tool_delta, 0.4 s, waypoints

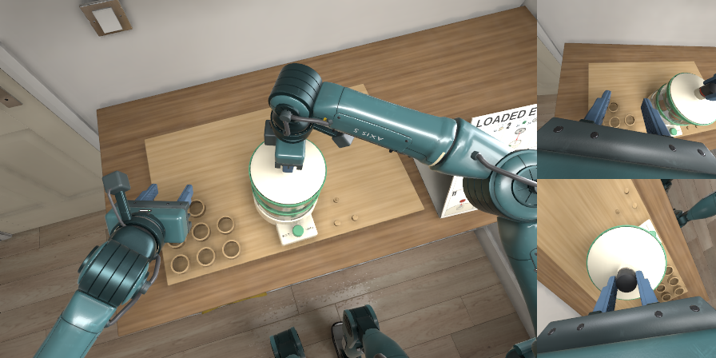R 30 560 260, 0 100 0, -9 0 -100, 33. L -186 524 179, 2 69 72, 100 0 -3, 54. Base. Camera 1682, -2 93 36, 100 2 0

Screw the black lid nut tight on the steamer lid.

R500500502500500500510 L501499500 B500500500
